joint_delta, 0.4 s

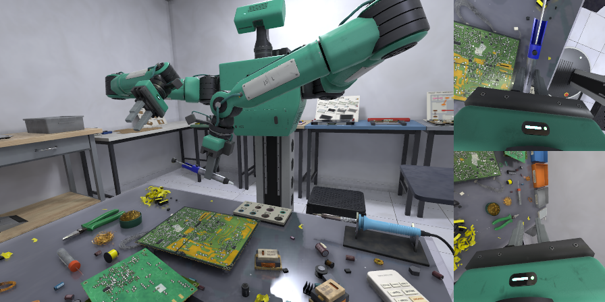R joints 99 60 -93 137 48 -81 -8, 547 -234 288, 76 -1 -65, 65 -1 76, 26. L joints 102 20 -112 114 93 -51 6, 463 -45 129, 0 -32 -95, -100 -8 3, 19. Torso joints 567. Base. Camera 1018 289 333, -88 -43 -21, -43 90 -5

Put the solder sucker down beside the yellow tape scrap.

R501499501499502499500500 L500353452438506415604481 B500500500
